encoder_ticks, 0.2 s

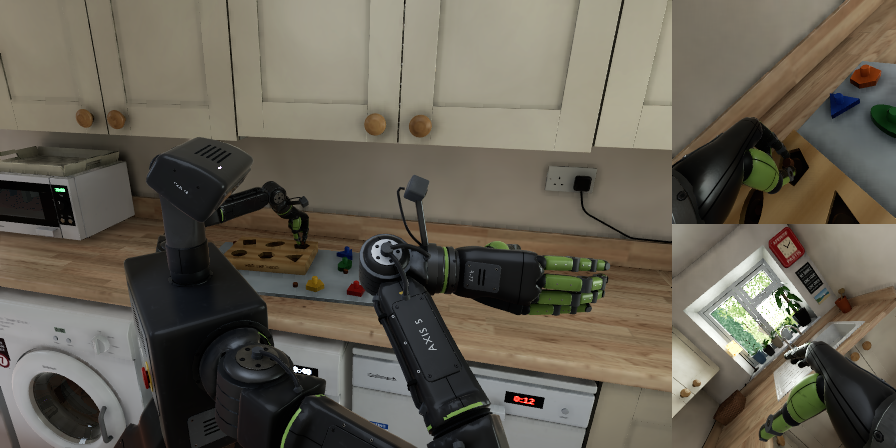R joints 82 70 -31 141 28 -115 135, 403 -376 420, 99 1 -14, 3 -99 14, 96, tips 15 -12 123, 21 106 124, 4 106 125, -13 107 122, -28 104 102. L joints 74 77 -68 72 73 -60 28, 522 602 71, 4 -8 -100, -87 -50 0, 4, tips 15 -33 124, 16 -58 125, 7 -45 63, -10 -43 56, -22 -42 51. Torso joints 405. Base. Camera -110 -678 665, 48 80 -35, 86 -52 0
2978,2849,1698,3658,2372,741,3579,96,15,-12,123,21,106,124,4,106,125,-13,107,122,-28,104,102,2895,2927,1279,2863,2879,1364,2363,4,15,-33,124,16,-58,125,7,-45,63,-10,-43,56,-22,-42,51,405,0,0,2048

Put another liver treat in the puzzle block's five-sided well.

2978,2849,1698,3658,2372,741,3579,96,15,-12,123,21,106,124,4,106,125,-13,107,122,-28,104,102,2877,2926,1275,2860,2880,1386,2368,0,16,-44,121,17,-49,122,7,-45,63,-10,-44,55,-22,-42,51,405,0,0,2048
